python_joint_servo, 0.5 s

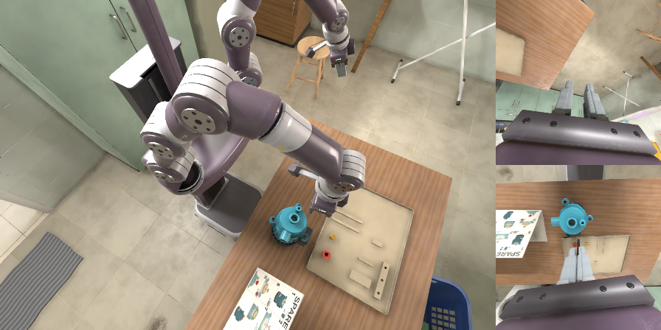R joints -15 19 11 95 0 55 6, 451 -80 402, 1 1 -100, -16 99 1, 5. L joints 42 -6 15 125 -1 20 -20, 328 429 420, 32 30 -90, -38 91 16, 24. Torso joints 813. Base. Camera 395 -318 1004, -25 37 -89, 86 51 -3
right.servo_j([-0.268, 0.326, 0.185, 1.653, 0.006, 0.968, 0.100])
right.gripper.move(0.005)
left.servo_j([0.728, -0.107, 0.267, 2.181, -0.017, 0.347, -0.348])
left.gripper.move(0.024)
torso.move(0.813)
base.move(0.000, 0.000, 0.000)

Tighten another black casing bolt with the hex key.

right.servo_j([-0.340, 0.308, 0.181, 1.718, 0.008, 0.930, -0.625])
right.gripper.move(0.000)
left.servo_j([0.728, -0.122, 0.298, 2.164, -0.017, 0.347, -0.349])
torso.move(0.814)
base.move(0.000, 0.000, 0.001)
